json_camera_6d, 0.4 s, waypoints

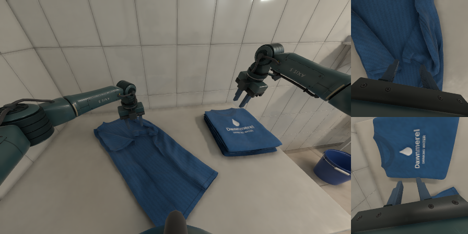R 288 -70 569, -8 64 76, 30 74 -60, 34. L -210 41 654, -4 74 67, 92 -24 32, 54. Base. Head 0 36. Camera 1302, 0 -81 -59
{"right": {"position": [0.288, -0.070, 0.569], "rotation": [0.950, -0.184, 0.251, 0.302, 0.743, -0.598], "gripper": 0.034}, "left": {"position": [-0.210, 0.041, 0.654], "rotation": [-0.398, -0.627, 0.670, 0.917, -0.238, 0.321], "gripper": 0.054}, "base": [0.000, 0.000, 0.000], "head": [0.002, 0.629]}

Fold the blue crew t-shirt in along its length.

{"right": {"position": [0.288, -0.070, 0.569], "rotation": [0.950, -0.184, 0.251, 0.302, 0.743, -0.598], "gripper": 0.034}, "left": {"position": [-0.216, 0.092, 0.695], "rotation": [-0.402, -0.574, 0.714, 0.915, -0.238, 0.325], "gripper": 0.054}, "base": [0.000, 0.000, -0.001], "head": [0.003, 0.629]}
